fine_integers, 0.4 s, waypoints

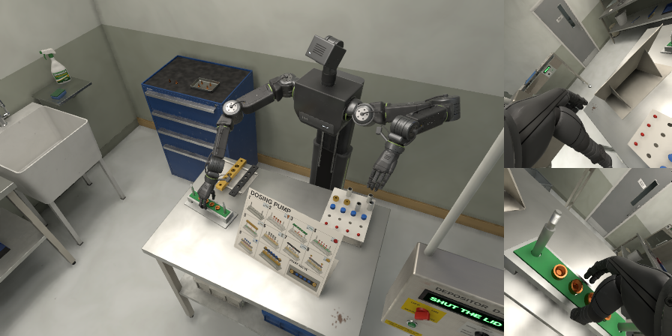R 689 -222 959, -1 -5 -100, 100 8 -1, 52, tips 13 7 105, 20 71 105, 6 71 105, -8 34 54, -18 34 48. L 392 413 1303, 0 0 -100, -100 0 0, 81, tips 13 10 103, 18 -89 104, 3 -90 105, -11 -90 102, -24 -88 86. Base. Camera 1252 613 2197, -50 -48 -72, -64 76 -5
68908,-22196,95885,21140,22874,-589,5176,1263,692,10455,2024,7130,10545,559,7124,10534,-818,3375,5442,-1844,3380,4808,39156,41312,130257,22195,-22197,-4,8060,1263,1036,10329,1774,-8906,10425,331,-8956,10524,-1055,-9011,10210,-2365,-8790,8573,0,0,0

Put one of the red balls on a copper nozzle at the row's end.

68851,-22075,96806,21140,22874,-590,3081,1263,1919,10455,2025,5835,10507,558,5890,10536,-823,3360,5518,-1736,3275,5048,39167,41310,130258,22196,-22196,-17,8060,1263,1037,10329,1774,-8906,10425,331,-8956,10524,-1056,-9011,10210,-2365,-8789,8573,0,-6,-5
